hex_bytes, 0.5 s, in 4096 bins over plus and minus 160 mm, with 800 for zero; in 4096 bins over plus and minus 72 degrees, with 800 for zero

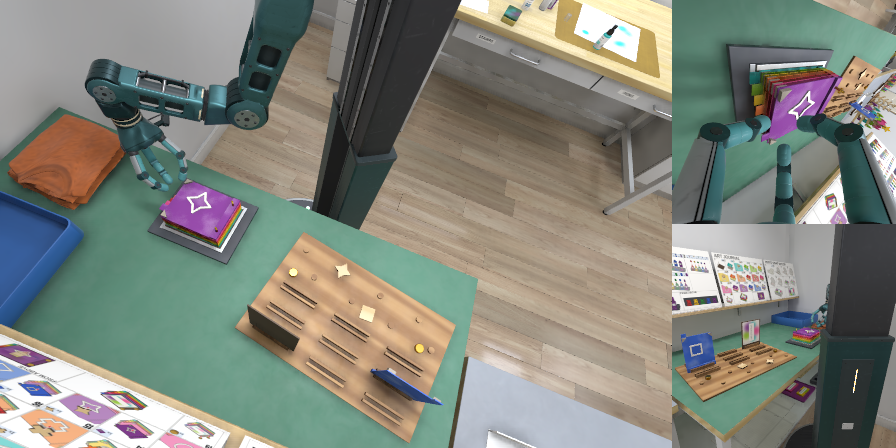R -291 757 462, 48 72 -50, 51 -69 -51, 36, tips 0 -27 152, 23 13 152, -23 13 153. Base. Camera 863, 14 89 44, 99 -15 0

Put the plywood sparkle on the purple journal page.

70EBC1A088E790E659AD5800800800800800800800800800800800800
